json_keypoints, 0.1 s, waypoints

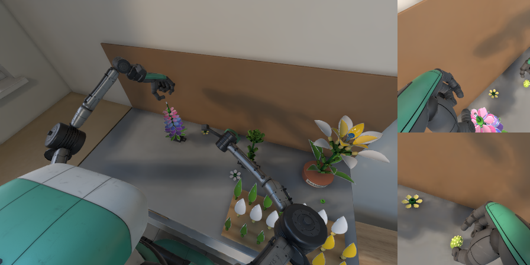R 652 -73 51, 5 26 -96, 98 -18 1, 20, tips 15 23 124, 15 71 126, 6 44 74, -10 41 65, -22 39 59. L 660 193 269, -11 -29 -95, -94 35 0, 12, tips 18 -28 106, 17 -66 108, 6 -43 74, -10 -40 66, -21 -39 60. Base. Camera 157 -228 761, 56 32 -76, 39 -91 -10
{"right": {"points": [645.3, -104.1, 166.7, 632.4, -69.1, 51.0, 671.3, -76.3, 51.2], "thumb": [15.0, 23.0, 124.2], "index": [15.3, 71.4, 125.8], "middle": [6.4, 43.6, 73.7], "ring": [-9.7, 40.5, 65.4], "little": [-21.6, 39.4, 59.1]}, "left": {"points": [673.1, 227.9, 382.9, 645.0, 198.3, 268.9, 674.6, 187.3, 268.8], "thumb": [17.7, -27.9, 106.2], "index": [17.3, -65.9, 108.2], "middle": [6.4, -43.2, 74.2], "ring": [-9.9, -40.3, 66.2], "little": [-21.5, -38.8, 59.9]}, "base": [0.0, 0.0, 0.000]}

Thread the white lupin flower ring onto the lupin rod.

{"right": {"points": [580.3, -128.3, 209.3, 566.7, -92.7, 93.8, 606.1, -99.7, 93.9], "thumb": [15.2, 22.3, 124.2], "index": [15.3, 71.2, 125.8], "middle": [6.3, 43.0, 72.9], "ring": [-9.7, 40.1, 65.7], "little": [-21.4, 39.4, 58.9]}, "left": {"points": [629.9, 128.8, 342.1, 601.0, 98.4, 228.5, 631.2, 87.5, 228.3], "thumb": [17.4, -28.1, 107.2], "index": [17.2, -65.9, 108.2], "middle": [6.4, -43.8, 73.4], "ring": [-9.9, -40.1, 65.8], "little": [-21.8, -39.8, 58.6]}, "base": [-0.3, 0.5, 0.001]}
